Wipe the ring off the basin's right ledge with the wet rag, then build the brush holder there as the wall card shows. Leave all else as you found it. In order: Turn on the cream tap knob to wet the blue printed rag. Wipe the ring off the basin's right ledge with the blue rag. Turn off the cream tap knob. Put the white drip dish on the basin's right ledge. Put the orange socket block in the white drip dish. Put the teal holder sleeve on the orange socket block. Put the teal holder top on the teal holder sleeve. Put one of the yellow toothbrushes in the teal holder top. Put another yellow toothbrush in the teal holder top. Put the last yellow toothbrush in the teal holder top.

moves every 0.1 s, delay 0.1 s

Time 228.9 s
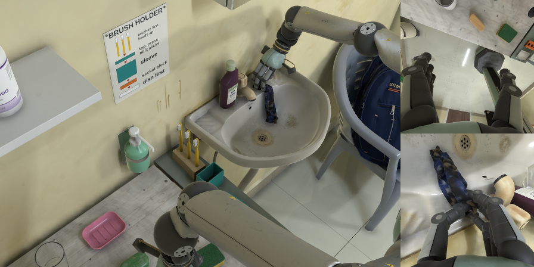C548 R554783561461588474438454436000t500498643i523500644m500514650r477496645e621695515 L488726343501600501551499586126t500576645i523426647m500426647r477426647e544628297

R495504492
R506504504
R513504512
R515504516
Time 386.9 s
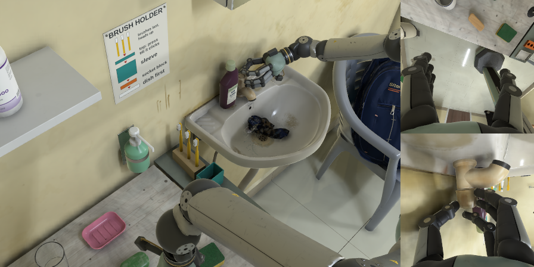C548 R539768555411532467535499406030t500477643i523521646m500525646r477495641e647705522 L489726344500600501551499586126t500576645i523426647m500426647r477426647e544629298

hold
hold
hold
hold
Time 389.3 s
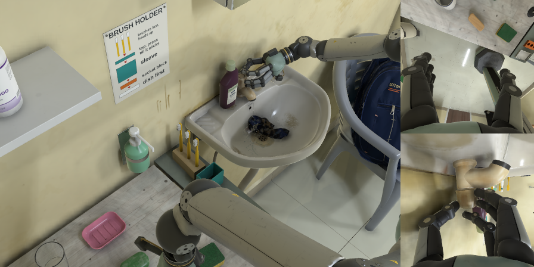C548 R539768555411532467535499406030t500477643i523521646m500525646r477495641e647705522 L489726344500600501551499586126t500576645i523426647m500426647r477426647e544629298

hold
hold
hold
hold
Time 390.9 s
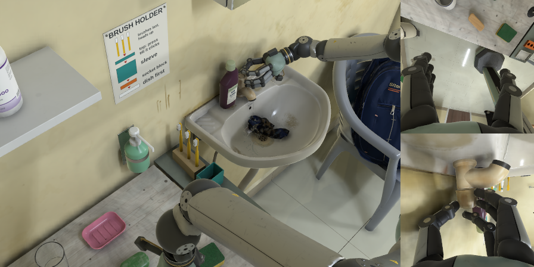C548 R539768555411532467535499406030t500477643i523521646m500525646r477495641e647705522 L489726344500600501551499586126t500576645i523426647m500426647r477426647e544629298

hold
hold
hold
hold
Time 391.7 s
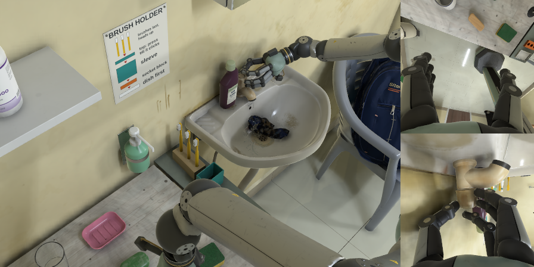C548 R539768555411532467535499406030t500477643i523521646m500525646r477495641e647705522 L489726344500600501551499586126t500576645i523426647m500426647r477426647e544629298

hold
hold
hold
hold
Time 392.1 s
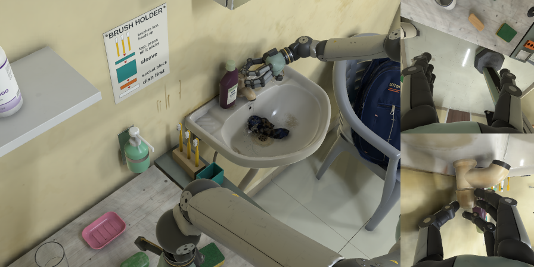C548 R539768555411532467535499406030t500477643i523521646m500525646r477495641e647705522 L489726344500600501551499586126t500576645i523426647m500426647r477426647e544629298

hold
hold
hold
hold
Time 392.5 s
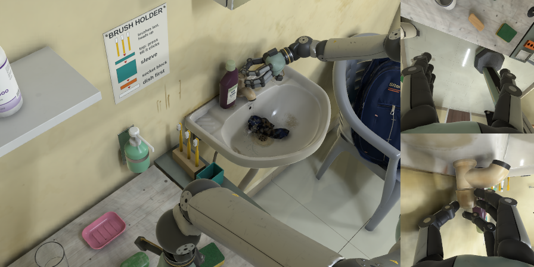C548 R539768555411532467535499406030t500477643i523521646m500525646r477495641e647705522 L489726344500600501551499586126t500576645i523426647m500426647r477426647e544629298

hold
hold
hold
hold
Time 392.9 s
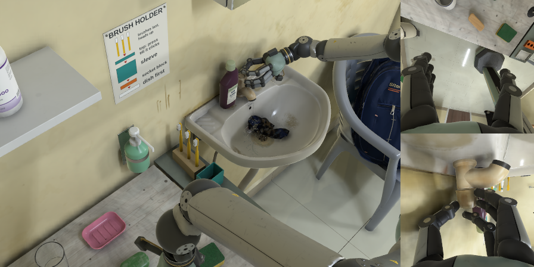C548 R539768555411532467535499406030t500477643i523521646m500525646r477495641e647705522 L489726344500600501551499586126t500576645i523426647m500426647r477426647e544629298

hold
hold
hold
hold
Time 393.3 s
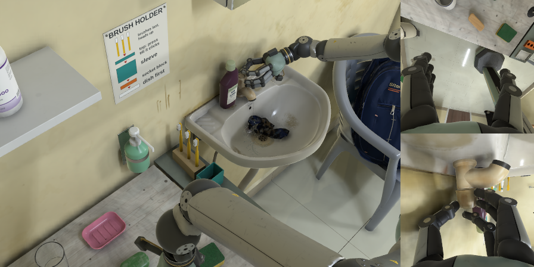C548 R539768555411532467535499406030t500477643i523521646m500525646r477495641e647705522 L489726344500600501551499586126t500576645i523426647m500426647r477426647e544629298

hold
hold
hold
hold
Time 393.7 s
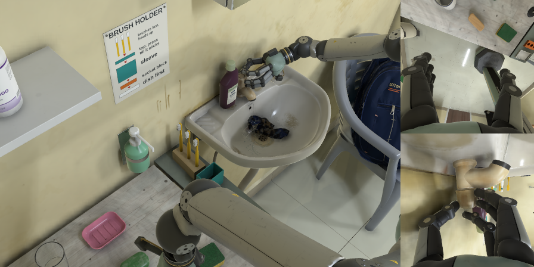C548 R539768555411532467535499406030t500477643i523521646m500525646r477495641e647705522 L489726344500600501551499586126t500576645i523426647m500426647r477426647e544629298

hold
hold
hold
hold
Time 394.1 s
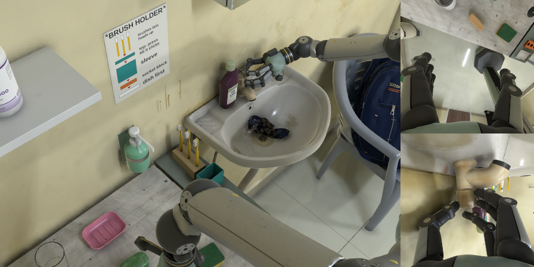C548 R539768555411532467535499406030t500477643i523521646m500525646r477495641e647705522 L489726344500600501551499586126t500576645i523426647m500426647r477426647e544629298

hold
hold
hold
R488498491500500501500
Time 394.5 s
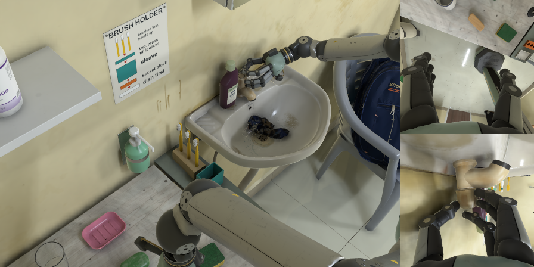C548 R539768555411532467535499406030t500477643i523521646m500525646r477495641e647705522 L489726344500600501551499586126t500576645i523426647m500426647r477426647e544629298

R492498492500503501500
R493497492500505501500
R494498491500507501500e506491503
R493498491500509502500
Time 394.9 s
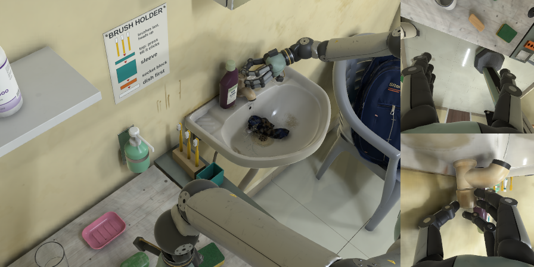C548 R539768554410532471530499405030t500477643i523521646m500525646r477495641e651703523 L488726343501600500551499586126t500576645i523426647m500426647r477426647e544629298

R493498492500509502500
R493497492500509501500
R493497493501509501500
R493498493501509501500
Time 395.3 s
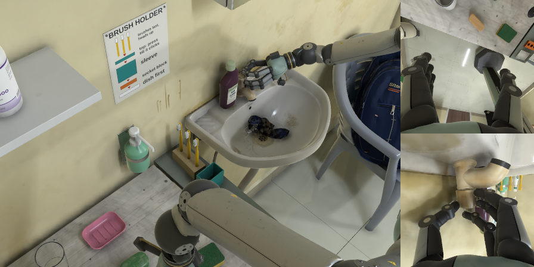C548 R540768554407532483518499402030t500476644i523521645m500524646r477495641e656698524 L488726343501600501551499586126t500576645i523426647m500426647r477426647e544629298

R493498493500510501500
R493498494500510502500
R493498494500509502500t500523490i500487497m500486497
R492497495501510501500
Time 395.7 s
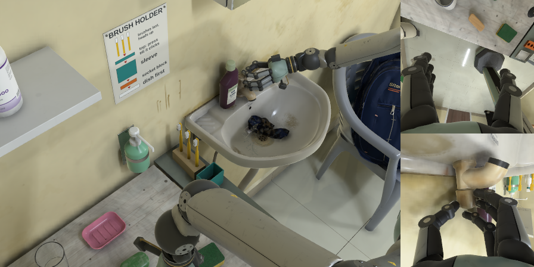C548 R540768553405532495505499400030t500476644i523520645m500524645r477495641e660697524 L489726343501600501551499586126t500576645i523426647m500426647r477426647e544629298

R492497495501510501500t500522491
R491497495501509501500t500514495i500489498m500488498r500502501
R490497496501509501500t500509498i500492499m500490499r500504503
R490497496501509501500t500504499i500494499m500493499r500506503
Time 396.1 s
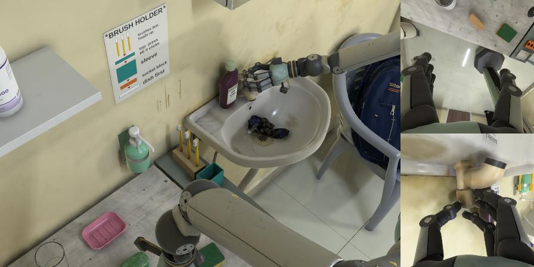C548 R541768553406532508491499400025t500480642i523519645m500523646r477495641e663696524 L489726343500600501551499586126t500576645i523426647m500426647r477426647e544629298

R490497497501509501500t500501500i500497500m500495500r500507503
Rt500499500i500499500m500498500r500506502
hold
R491498500500501502500
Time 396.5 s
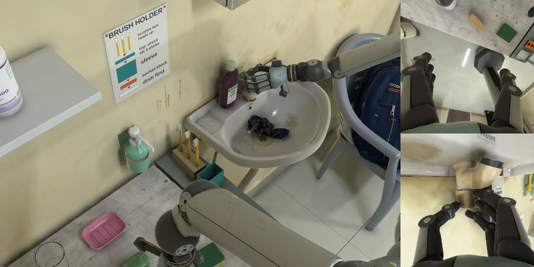C548 R540768552407532518481500402027t500477643i523519646m500522645r477502644e664696524 L489726343501600501551499586126t500576645i523426647m500426647r477426647e544629298

Rt500501501
hold
hold
R492497500
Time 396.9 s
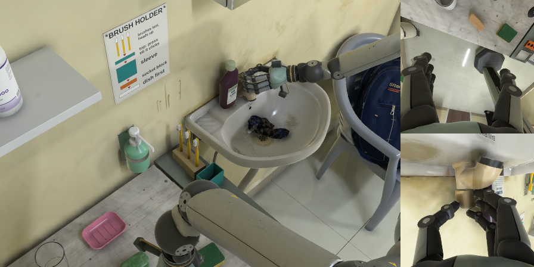C548 R540768552407532518480499402030t500476643i523520646m500523645r477504645e664697524 L488726343501600501551499586126t500576645i523426647m500426647r477426647e544629298

hold
hold
hold
hold
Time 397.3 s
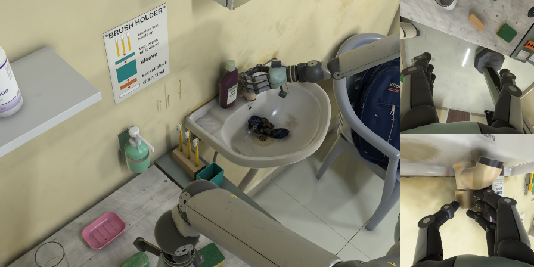C548 R540768552407532519480499402030t500475644i523520646m500523645r477504645e664697524 L488726343501600501551499586126t500576645i523426647m500426647r477426647e544629298

hold
hold
hold
hold
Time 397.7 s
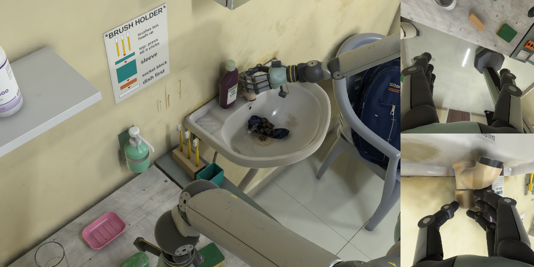C548 R540768552407532519480499402030t500475644i523520646m500523645r477504645e664697524 L488726343501600501551499586126t500576645i523426647m500426647r477426647e544629298

hold
hold
hold
hold
